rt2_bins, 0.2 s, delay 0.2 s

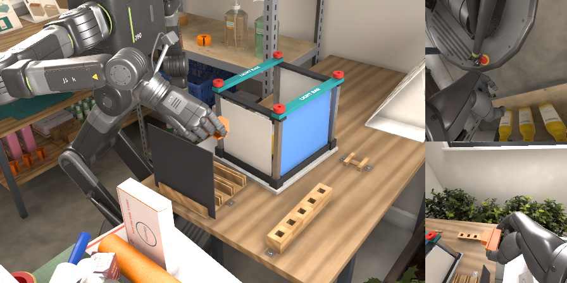R 502 -421 1120, 27 53 -80, 90 -44 1, 30, tips 15 13 124, 15 72 125, 7 45 62, -10 43 56, -22 42 51. L 55 309 389, 14 72 -68, -8 69 72, 27, tips 15 -17 124, 15 -76 126, 7 -44 74, -10 -40 66, -21 -39 59. Base. Camera 854 -1149 1629, -37 74 -56, 91 41 -5

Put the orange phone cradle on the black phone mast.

0 124 152 128 109 135 149 215 128 128 128 128 128 128 128 128 128 128 128 128 128 128 128 128 128 128 128 128 128 183 128 128 128 128 128 128 128 128 128 128 128 128 128 128 128 128 128 128
